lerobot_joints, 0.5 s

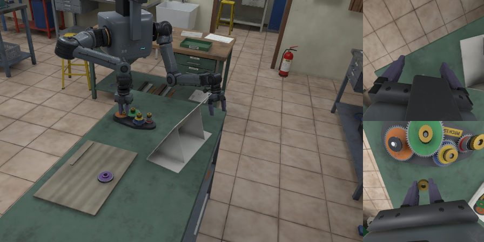R joints 105 48 -118 123 -70 -1 -153, 392 -235 114, 1 0 -100, 70 71 1, 26. L joints 24 0 11 92 -8 -96 -3, 610 309 76, 34 0 -94, 0 -100 0, 94. Torso joints 461. Base. Camera 1740 -914 1031, -65 54 -54, 59 80 8
{"right_j1.pos": 105.3, "right_j2.pos": 48.2, "right_j3.pos": -118.3, "right_j4.pos": 123.4, "right_j5.pos": -70.3, "right_j6.pos": -0.8, "right_j7.pos": -153.1, "right_grip.pos": 28, "left_j1.pos": 23.6, "left_j2.pos": 0.1, "left_j3.pos": 10.9, "left_j4.pos": 92.1, "left_j5.pos": -8.2, "left_j6.pos": -95.8, "left_j7.pos": -2.6, "left_grip.pos": 100, "t1.pos": 461.4, "forward.pos": 0.0, "left.pos": 0.0, "turn_left.pos": 0.0}

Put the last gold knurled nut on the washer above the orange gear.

{"right_j1.pos": 105.6, "right_j2.pos": 48.3, "right_j3.pos": -118.3, "right_j4.pos": 123.1, "right_j5.pos": -70.5, "right_j6.pos": -0.7, "right_j7.pos": -153.5, "right_grip.pos": 0, "left_j1.pos": 23.9, "left_j2.pos": 0.0, "left_j3.pos": 10.7, "left_j4.pos": 91.8, "left_j5.pos": -8.1, "left_j6.pos": -95.6, "left_j7.pos": -2.5, "left_grip.pos": 100, "t1.pos": 461.4, "forward.pos": -59.5, "left.pos": 84.9, "turn_left.pos": -7.9}
